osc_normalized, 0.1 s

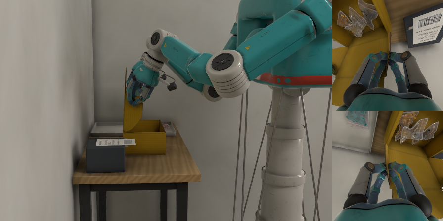R 501 -240 177, 44 16 -88, 39 86 34, 5, tips 0 -9 122, 7 0 123, 0 10 121, -6 0 122. L 514 -17 180, 42 -21 -88, -28 89 -35, 4, tips 0 10 122, 6 0 122, 0 -8 123, -7 0 123. Base. Camera 605 1237 368, -15 -97 -17, -99 15 1

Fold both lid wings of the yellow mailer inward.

[-0.014, 0.015, -0.004, 0.034, -0.014, -0.094, 1.00, 0.000, 0.000, 0.000, 0.000, 0.000, 0.000, 0.000, 0.000, 0.000, 0.000, 0.000, 0.000, -0.011, -0.013, 0.001, -0.041, -0.004, 0.101, 1.00, 0.000, 0.000, 0.000, 0.000, 0.000, 0.000, 0.000, 0.000, 0.000, 0.000, 0.000, 0.000, 0.000, 0.000, 0.000]
